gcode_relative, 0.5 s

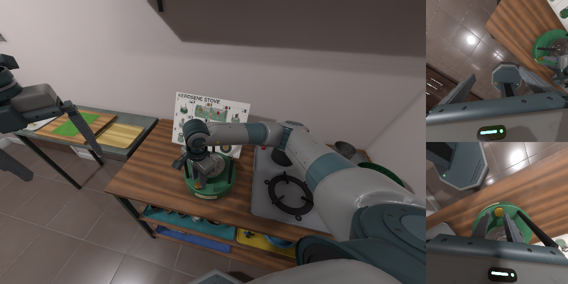R 483 -111 123, 3 1 -100, 93 36 3, 39. L 483 207 396, 0 0 -100, 20 -98 0, 128. Base. Camera 132 -30 689, 66 -27 -70, -37 -93 0

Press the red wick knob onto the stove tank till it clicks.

T1 G91 G1 X43.6 Y-88.7 Z14.0 A0.1 B0.2 C-5.1 S39.0
T2 G91 G1 X-0.1 Y-0.3 Z0.1
